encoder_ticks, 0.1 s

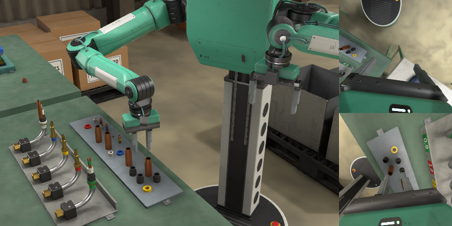R joints 69 32 -83 104 -109 90 20, 538 -98 125, 1 0 -100, 79 -62 1, 34. L joints 90 65 -76 130 99 -100 66, 426 282 331, 0 0 -100, 0 100 0, 110. Torso joints 738. Base. Camera 1501 606 884, -75 -47 -47, -52 85 -1
2829,2410,1100,3235,805,3066,2272,34,3070,2790,1180,3532,3171,907,2799,110,738,0,0,2048

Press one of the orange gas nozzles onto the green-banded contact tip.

2813,2410,1078,3254,787,3048,2208,34,3070,2790,1179,3532,3170,907,2799,110,738,0,0,2048
